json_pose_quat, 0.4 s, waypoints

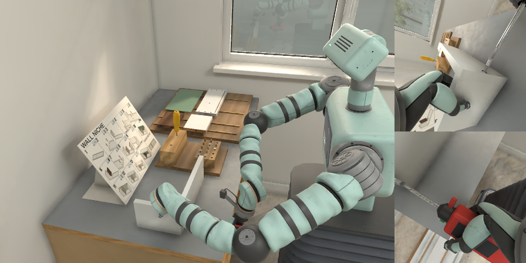R 373 213 41, 36 70 -62, -6 -65 -76, 20, tips 14 7 104, 18 42 100, 4 35 91. L 598 181 86, 39 -1 -92, 3 100 0, 11, tips 11 -25 104, 18 -48 105, 5 -48 106. Base. Camera 268 936 912, 22 -82 -52, -97 -25 -2
{"right": {"position": [0.373, 0.213, 0.041], "rotation": [0.407, -0.894, 0.103, -0.156], "gripper": 0.020, "thumb": [0.014, 0.007, 0.104], "index": [0.018, 0.042, 0.100], "middle": [0.004, 0.035, 0.091]}, "left": {"position": [0.598, 0.181, 0.086], "rotation": [0.200, 0.014, 0.980, -0.004], "gripper": 0.011, "thumb": [0.011, -0.025, 0.104], "index": [0.018, -0.048, 0.105], "middle": [0.005, -0.048, 0.106]}, "base": [0.000, 0.000, 0.000]}

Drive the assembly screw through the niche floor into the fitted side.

{"right": {"position": [0.376, 0.213, 0.043], "rotation": [0.409, -0.894, 0.101, -0.153], "gripper": 0.005, "thumb": [0.014, 0.012, 0.105], "index": [0.016, 0.027, 0.089], "middle": [0.003, 0.023, 0.076]}, "left": {"position": [0.594, 0.181, 0.084], "rotation": [0.199, 0.016, 0.980, -0.001], "gripper": 0.000, "thumb": [0.018, -0.065, 0.080], "index": [0.016, -0.027, 0.093], "middle": [0.004, -0.028, 0.093]}}
